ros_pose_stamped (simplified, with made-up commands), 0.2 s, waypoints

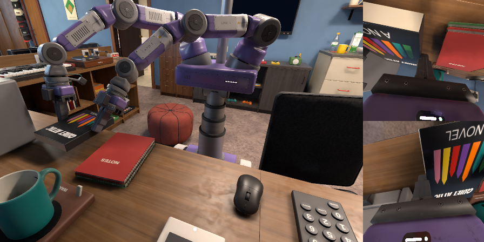R 591 -432 68, 15 3 -99, 0 100 3, 0. L 589 -276 65, 65 -16 -74, 11 99 -12, 0. Camera 968 182 364, -83 -33 -45, -38 92 2
right_pose: {position: {x: 0.5913, y: -0.4319, z: 0.0679}, orientation: {x: -0.001, y: 0.997, z: 0.015, w: 0.076}}
right_gripper: {position: 0.0000}
left_pose: {position: {x: 0.5890, y: -0.2756, z: 0.0653}, orientation: {x: 0.030, y: 0.932, z: -0.077, w: 0.352}}
left_gripper: {position: 0.0000}

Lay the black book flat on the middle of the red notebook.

right_pose: {position: {x: 0.5976, y: -0.3993, z: 0.0679}, orientation: {x: -0.013, y: 0.997, z: 0.030, w: 0.076}}
right_gripper: {position: 0.0004}
left_pose: {position: {x: 0.5894, y: -0.2658, z: 0.0722}, orientation: {x: 0.026, y: 0.930, z: -0.087, w: 0.357}}
left_gripper: {position: 0.0003}
